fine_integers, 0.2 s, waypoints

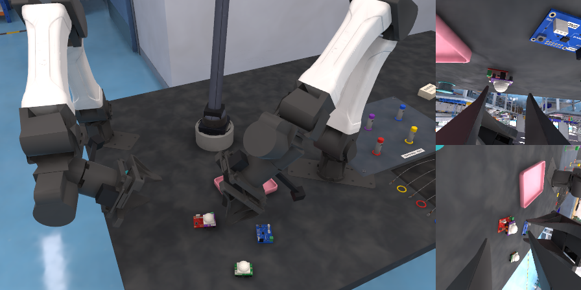R 282 -61 81, -34 73 -59, -48 40 78, 48. L 275 97 44, 26 -68 -69, 94 33 2, 48. Camera 741 186 590, -76 -18 -62, -23 97 0
28150,-6070,8124,9474,-25645,-13836,4800,27476,9734,4428,13981,19597,-5704,4800

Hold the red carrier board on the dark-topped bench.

28272,-4801,7600,13708,-25255,-13755,4813,27476,9734,4428,13981,19597,-5704,4801
